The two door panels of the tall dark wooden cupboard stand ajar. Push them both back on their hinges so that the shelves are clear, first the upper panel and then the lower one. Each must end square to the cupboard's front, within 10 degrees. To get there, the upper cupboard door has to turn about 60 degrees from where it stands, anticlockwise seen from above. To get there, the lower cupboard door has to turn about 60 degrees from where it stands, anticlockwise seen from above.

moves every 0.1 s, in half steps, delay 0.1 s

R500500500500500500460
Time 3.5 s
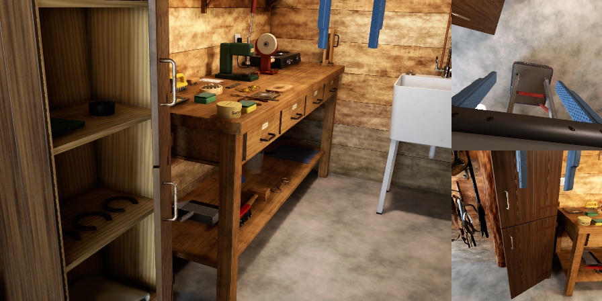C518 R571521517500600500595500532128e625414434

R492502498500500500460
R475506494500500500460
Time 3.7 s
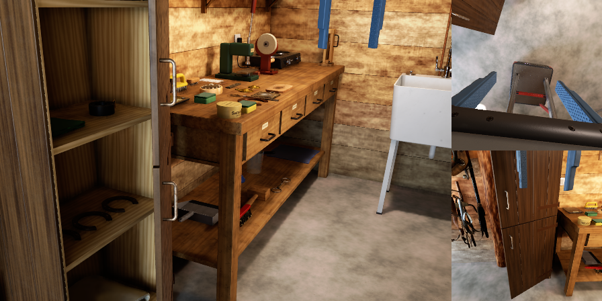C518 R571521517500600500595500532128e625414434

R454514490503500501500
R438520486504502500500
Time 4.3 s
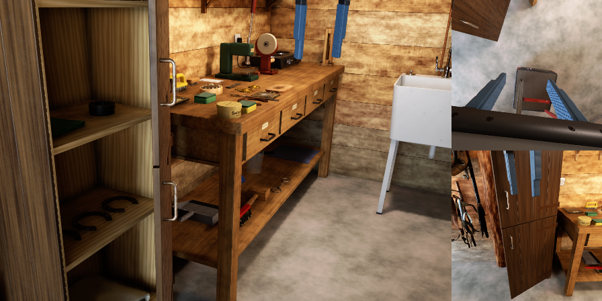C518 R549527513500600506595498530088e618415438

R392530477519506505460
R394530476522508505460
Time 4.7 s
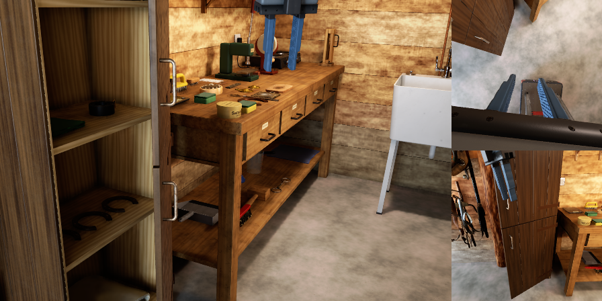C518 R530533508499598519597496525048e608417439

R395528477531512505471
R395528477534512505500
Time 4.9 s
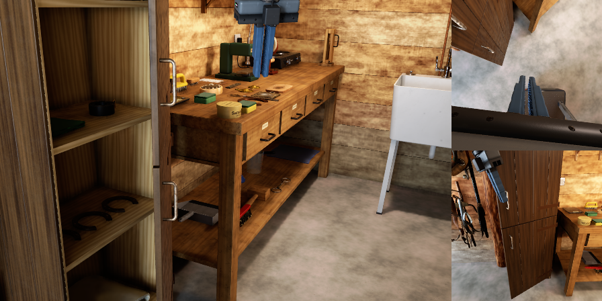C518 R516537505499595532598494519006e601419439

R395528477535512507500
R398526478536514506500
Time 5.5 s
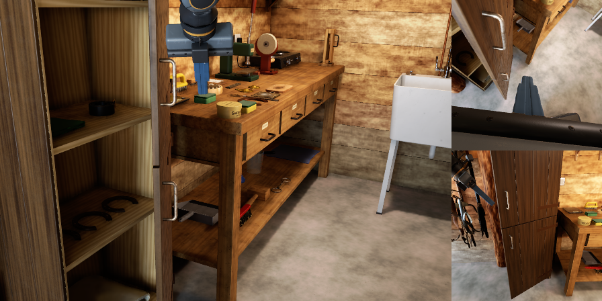C518 R484545498503576565600495502000e572434434

R396524486535512504500
R393522490533512504500
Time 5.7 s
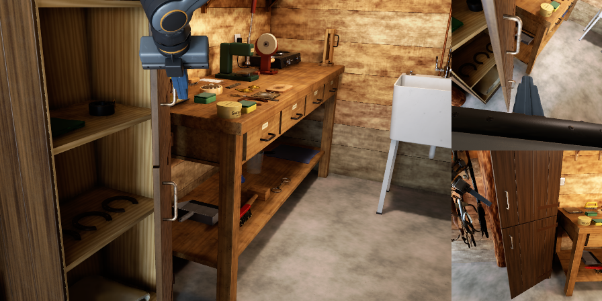C518 R473548496505567574600496497000e562443431

R395522496528510504500
R397522504523506503500
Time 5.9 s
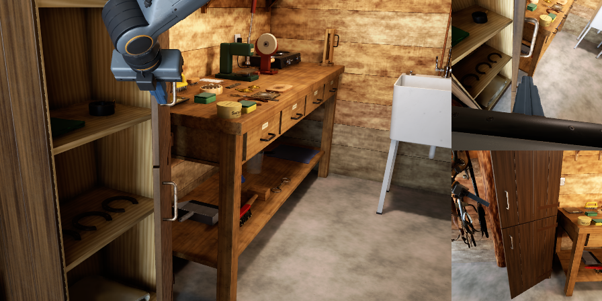C518 R461550495508558581600498492000e550455429

R411520519515504502500
R426518533508502502500
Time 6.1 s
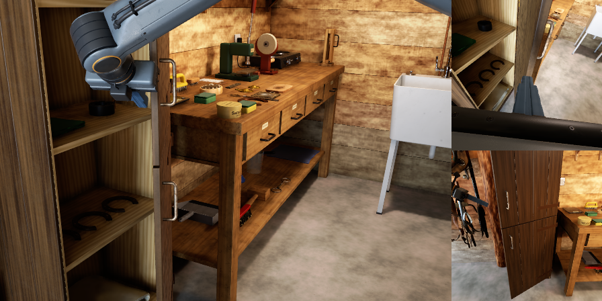C518 R451553495510552585599499489000e542468427

R448510546
R466508556
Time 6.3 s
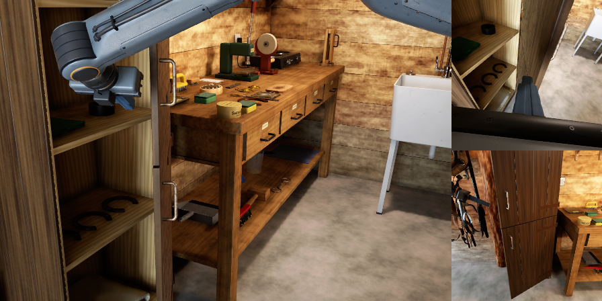C518 R445554498510551586599500488000e536481428

R483502560
R492502561
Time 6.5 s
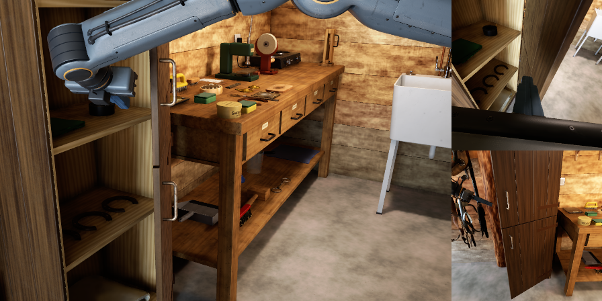C518 R441555503510550586599500488000e534488431

R500500558
R507500557
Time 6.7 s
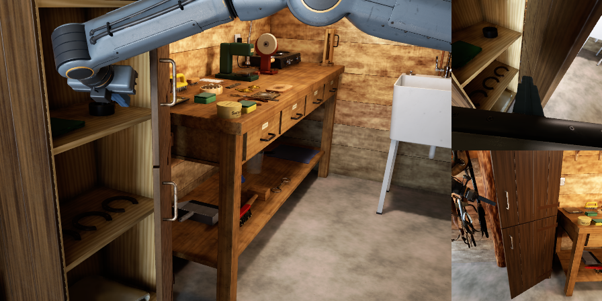C518 R440555509510551586599500488000e534491434

R509498549
R508498540
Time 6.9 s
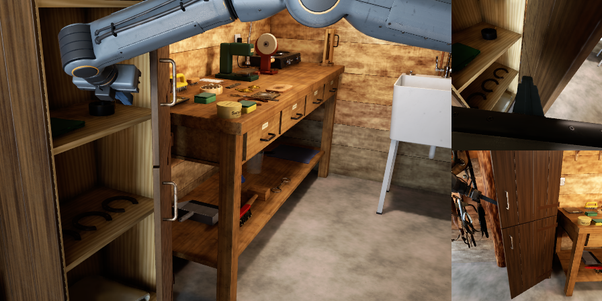C518 R441556516510550586599500489000e534491437

R504500526
hold
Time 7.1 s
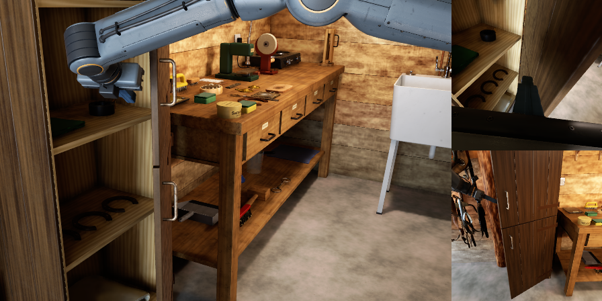C518 R441555520510550586599500489000e534491439

hold
hold
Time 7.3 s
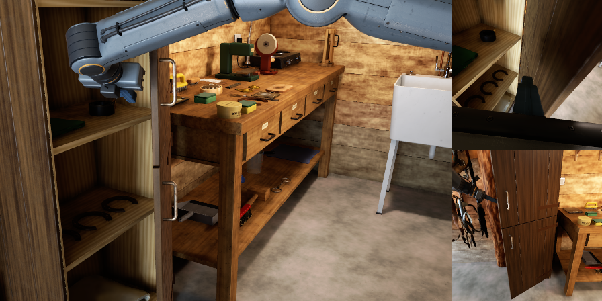C518 R442556521510550586599500489000e535491440

R503500501
R512500500
R525500499500502500500
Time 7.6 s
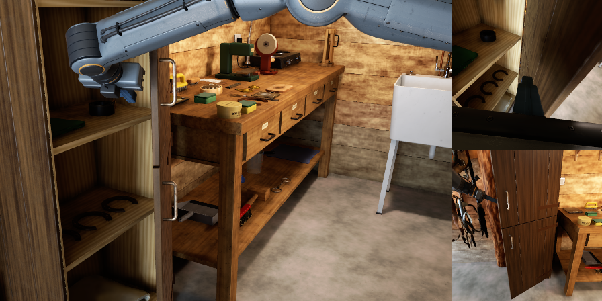C518 R442556521510550586599500489000e535491440

R537500499
R542498500500502500500
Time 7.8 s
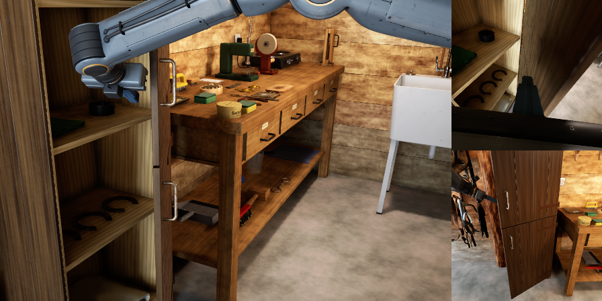C518 R444556521510550586599500488000e536487440

R548498501500504500500
R550500502
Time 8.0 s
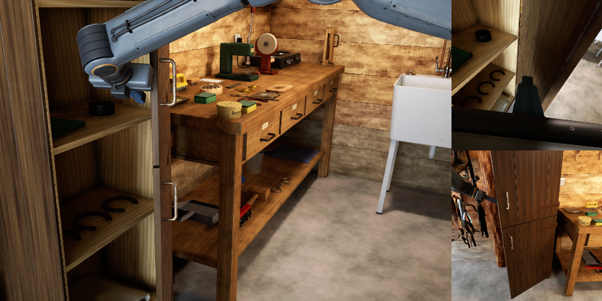C518 R449556521510550586599500488000e538481440

R559500504500504500500
R572500507
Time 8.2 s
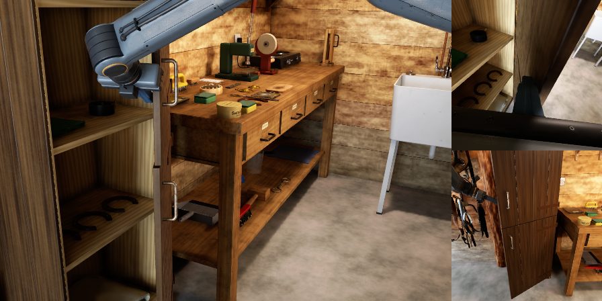C518 R454556522511550586599500487000e540476440

R586500511500504500500
R598500515
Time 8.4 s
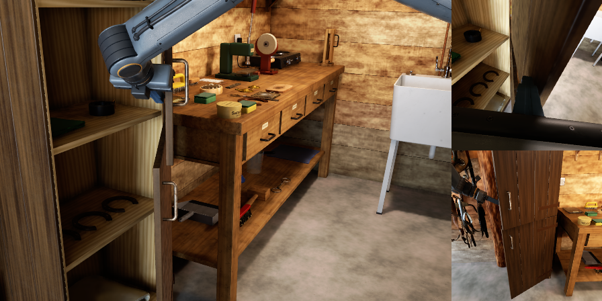C518 R461556522512550586599500486000e543470441

R601500520
R603500524499502498500
